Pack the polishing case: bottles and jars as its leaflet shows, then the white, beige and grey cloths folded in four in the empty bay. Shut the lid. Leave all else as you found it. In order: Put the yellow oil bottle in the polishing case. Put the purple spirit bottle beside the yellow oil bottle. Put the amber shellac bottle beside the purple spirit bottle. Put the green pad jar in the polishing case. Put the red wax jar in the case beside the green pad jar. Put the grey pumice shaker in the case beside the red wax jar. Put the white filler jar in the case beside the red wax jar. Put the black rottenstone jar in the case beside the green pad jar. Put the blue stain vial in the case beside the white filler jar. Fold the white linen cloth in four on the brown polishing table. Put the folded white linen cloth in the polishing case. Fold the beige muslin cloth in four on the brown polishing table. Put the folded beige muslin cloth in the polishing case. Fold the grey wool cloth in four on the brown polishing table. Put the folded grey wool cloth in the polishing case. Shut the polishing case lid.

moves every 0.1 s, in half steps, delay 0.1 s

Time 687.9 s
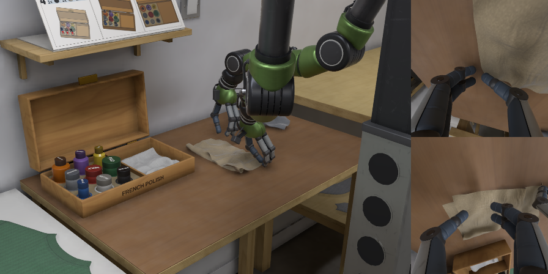C523 R520666651500598478560483422040t500471646i512528647m488528647e593585594 L549675616535593503441520579009t500512644i512485647m488487647e538591520

Lt500512504
hold
Lt500513504
R506506503
R516520509
R522534512 Lt500514504
R522540512 Lt500514503
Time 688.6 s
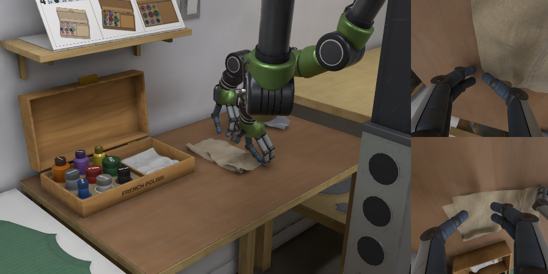C523 R521667652500598478560482422040t500471646i512528647m488528647e593585595 L549675616535594503441520579010t500513645i512485647m488487647e538591520

R514538508
R507532504 Lt500514503
R502522504
R497512506
R492504509 Lt500513504
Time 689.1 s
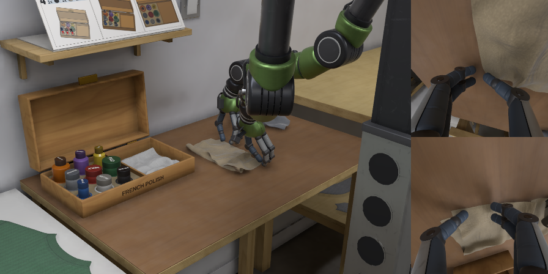C523 R524675654500597478560482422040t500471646i512528647m488528647e592584597 L549675617535594503441520579012t500515645i512485647m488487647e538591520

R490502510
R489502512
R490502513t500497501
R490502513t500496501
R489502512t500495501
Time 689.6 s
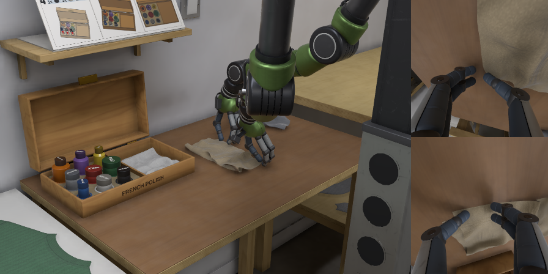C523 R522675656500598478561483422037t500474645i512528647m488528647e590582600 L549675616535594503441520579013t500516645i512485647m488487647e538591520

R490502510
R489502512t500494501
R492492509
R494476503t500494501
R501464487503500500500t500492501i500503500m500503500 Lt500512504
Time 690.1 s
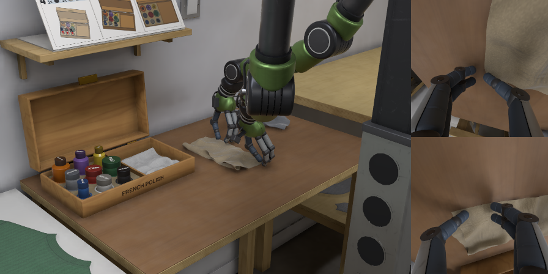C523 R520675658500598478560483422040t500471645i512528647m488528647e586579603 L549675616535594503441520579012t500516645i512485647m488487647e538591520

R510464466506500503500t500497500
R518472446507500504500t500498500i500505500m500505500
R522480438506500505500i500504500
R521484440506500505500t500498500i500505500m500505500
R518490449504500504500
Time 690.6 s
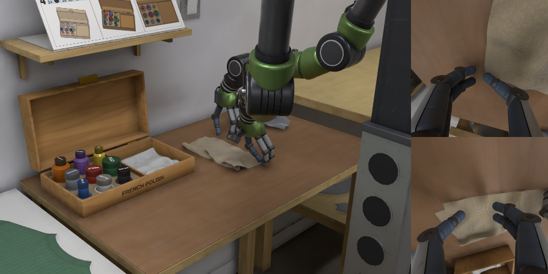C523 R522669652498598482561487422050t500465646i512532647m488532647e595586593 L549675617535594503441520579012t500515646i512485647m488487647e538591520

R513492460 Lt500512503
hold
hold
hold
hold
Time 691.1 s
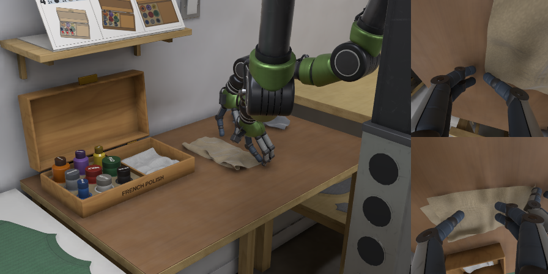C523 R524667644496599484561489421055t500463646i512535647m488535647e601589586 L549675617535594503441520579012t500515646i512485647m488487647e538591520

Lt500512503
R501500499
R501502499
hold
hold
R500500500 Lt500512502
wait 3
R499498507t500501500i500499500m500499500 L496506502
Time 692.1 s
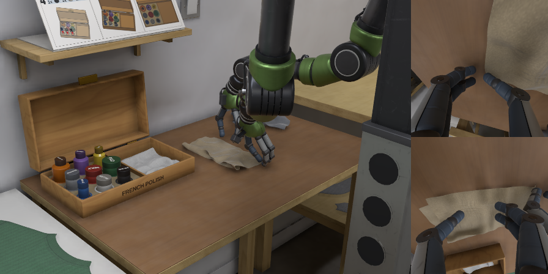C523 R524667644496599483561489421055t500463646i512535647m488535647e601589586 L549675617535594503441520579012t500516645i512485647m488487647e538591520

R496498516499500499500 L492506506
R495498523t500505499i500496500m500496500 L489506509
R494498527497500497500t500503500i500497500m500497500 L488508510t500511504
R494500527496500496500t500507498i500495499m500495499 L488508510
R492498526t500502500i500498500m500498500 L488508510t500510504
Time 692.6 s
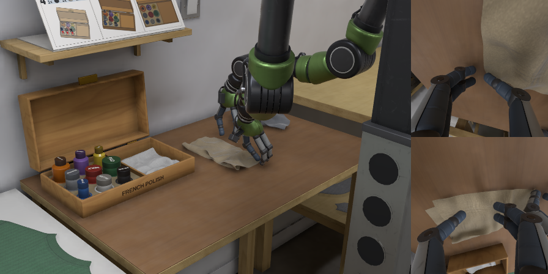C523 R523667648497598482561488422048t500467646i512532647m488533647e599588589 L547675618535594503441520579013t500516645i512485647m488487647e538590521

R494500524497502497500t500504500i500497500m500497500 L488506510
R494504524497502497500t500499500i500501500m500501500 L489506509
R497510524t500503500i500497500m500497500 L492498506
R496514521497500497500t500499500i500499500m500500501 L493490502
R496518519t500504500i500497500m500497500 L489486500
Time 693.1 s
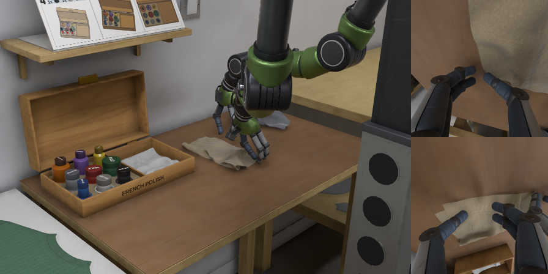C523 R522668654499598480560484421042t500471645i512529646m488530646e594585595 L545675621535594503441520579014t500517647i512485647m488487647e538589524

R496518516t500500501i500500501m500499500 L484488499
R500520511i500499500 L480494501t500501500
R502520507500500500500 L480502503t500493498
R503522503t500499500 L486512503t500490497
R500522500 L493518502
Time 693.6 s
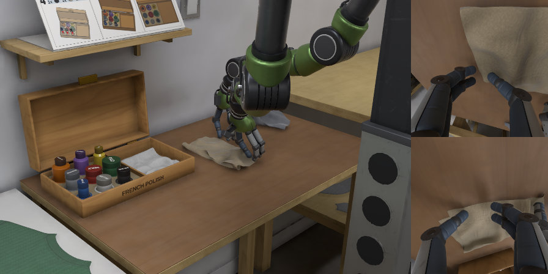C523 R522673657500598479560483422040t500471646i512528647m488529647e590582599 L541674622535594502441520579018t500521648i512485647m488487647e537589524

R497516503
R493508507
R493504507 L500506494
R492504509501500501500
R490502510t500495501
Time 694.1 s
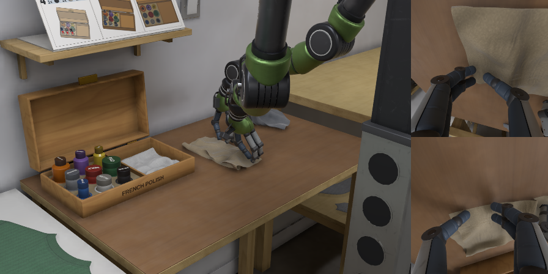C523 R521675658500598479560483422037t500474645i512528647m488529647e588580602 L541675622535594503441519579012t500515645i512485647m488487647e536589526

R490502510t500494501
R490502510
R490502510t500493501
R490502510500500500500t500493501
R490500507t500492502i500501500
